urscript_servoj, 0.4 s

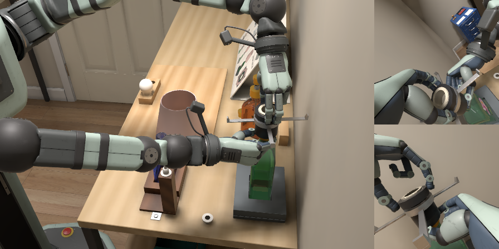R joints 89 -17 47 45 -8 24 30, 663 244 987, 25 95 -20, 97 -26 -1, 14, tips 13 21 104, 13 58 105, 5 38 53, -8 36 47. L joints 118 21 12 43 -29 -59 -45, 663 246 1053, 1 -1 -100, -55 84 -1, 51, tips 12 -6 105, 20 -70 106, 4 -70 106, -9 -36 46. Torso joints 726. Base. Camera 829 -372 1545, -38 67 -64, 89 46 -5
servoj([1.5607, -0.2972, 0.8202, 0.7863, -0.1367, 0.4129, 0.5168]) # right
rq_move(210) # right
set_thumb([0.013, 0.021, 0.104]) # right
set_index([0.013, 0.058, 0.105]) # right
set_middle([0.005, 0.038, 0.053]) # right
set_ring([-0.008, 0.036, 0.047]) # right
servoj([2.0549, 0.3747, 0.2137, 0.7458, -0.5114, -1.0279, -0.7927]) # left
rq_move(94) # left
set_thumb([0.012, -0.006, 0.105]) # left
set_index([0.020, -0.070, 0.106]) # left
set_middle([0.004, -0.070, 0.106]) # left
set_ring([-0.009, -0.036, 0.046]) # left
set_torso([0.726])
set_base([0.000, 0.000, 0.0000])

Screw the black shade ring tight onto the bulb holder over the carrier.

servoj([1.5597, -0.2974, 0.8209, 0.7817, -0.1325, 0.4050, 0.5184]) # right
rq_move(255) # right
set_thumb([0.017, 0.060, 0.084]) # right
set_index([0.021, 0.019, 0.083]) # right
set_middle([0.006, 0.038, 0.053]) # right
set_ring([-0.008, 0.035, 0.048]) # right
servoj([2.3637, 0.2189, 0.0558, 1.2878, -0.0583, -0.4581, -0.3677]) # left
rq_move(40) # left
set_thumb([0.013, 0.001, 0.105]) # left
set_index([0.020, -0.079, 0.106]) # left
set_middle([0.005, -0.080, 0.105]) # left
set_ring([-0.009, -0.034, 0.053]) # left
set_torso([0.725])
set_base([0.000, 0.000, -0.0002])
